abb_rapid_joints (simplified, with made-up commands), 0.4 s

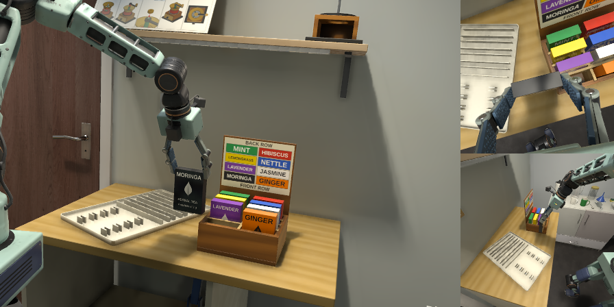R joints -11 29 -75 113 -118 -51 -76, 424 -351 222, 43 -15 -89, -32 -95 1, 86. Torso joints 374. Base. Camera -654 -468 503, 98 1 -21, 3 -100 8
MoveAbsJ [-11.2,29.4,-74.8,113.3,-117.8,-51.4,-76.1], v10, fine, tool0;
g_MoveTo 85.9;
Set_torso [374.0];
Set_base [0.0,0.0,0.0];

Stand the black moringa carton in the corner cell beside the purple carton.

MoveAbsJ [9.2,34.9,-67.8,103.1,-115.6,-61.5,-86.9], v300, fine, tool0;
g_MoveTo 83.3;
Set_base [-0.2,0.0,0.0];
